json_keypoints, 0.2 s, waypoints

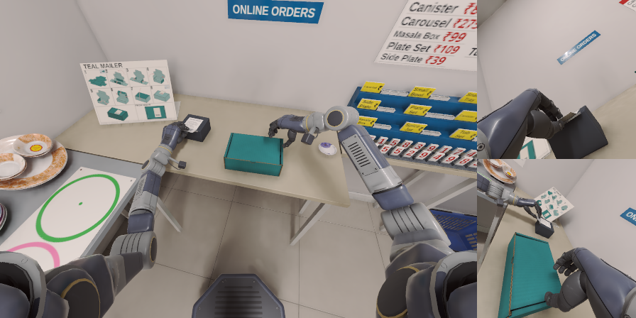R 596 -155 1004, 16 17 -97, 66 71 24, 47, tips 15 16 124, 21 78 125, 4 78 125, -12 78 122, -27 80 109. L 728 243 937, 84 -26 -47, -45 14 -88, 0, tips 16 -40 125, 21 -54 126, 4 -55 125, -13 -53 122, -28 -52 110. Base. Head 0 50. Camera 110 0 1471, 64 0 -77, 0 -100 0
{"right": {"points": [576.0, -175.3, 1120.2, 573.6, -178.3, 995.7, 617.7, -130.9, 1011.5], "thumb": [14.9, 16.1, 124.4], "index": [20.6, 77.9, 125.5], "middle": [4.0, 77.6, 125.3], "ring": [-12.4, 78.5, 121.7], "little": [-27.5, 80.3, 109.3]}, "left": {"points": [626.4, 273.9, 993.1, 723.0, 244.3, 927.7, 732.1, 241.6, 945.4], "thumb": [15.6, -39.9, 125.0], "index": [20.5, -54.1, 125.7], "middle": [4.0, -54.7, 125.0], "ring": [-12.8, -52.5, 122.2], "little": [-27.6, -51.8, 109.6]}, "base": [0.0, 0.0, 0.000], "head": [-0.002, 0.874]}

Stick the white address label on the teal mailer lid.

{"right": {"points": [577.0, -175.4, 1119.7, 574.3, -178.7, 995.1, 618.9, -130.7, 1011.1], "thumb": [15.0, 15.5, 124.5], "index": [20.5, 78.1, 125.5], "middle": [4.0, 77.8, 125.4], "ring": [-12.4, 78.3, 121.7], "little": [-27.8, 80.4, 108.8]}, "left": {"points": [632.9, 271.7, 1010.0, 729.5, 242.1, 944.5, 738.6, 239.3, 962.3], "thumb": [16.6, -54.9, 118.0], "index": [20.5, -43.0, 121.7], "middle": [4.0, -49.8, 123.0], "ring": [-11.8, -49.6, 121.2], "little": [-27.5, -49.0, 109.5]}, "base": [0.0, 0.1, 0.000]}
